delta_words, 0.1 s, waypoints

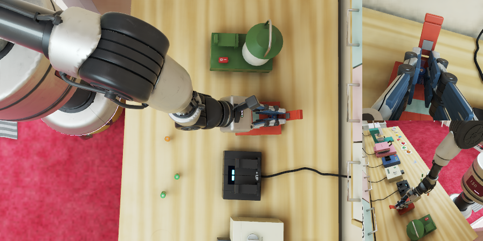R 240 897 92, 87 50 1, 1 0 -100, 12. Camera 968, 0 100 9, 100 0 0

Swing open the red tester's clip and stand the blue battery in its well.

R right 0 cw 1 close 5
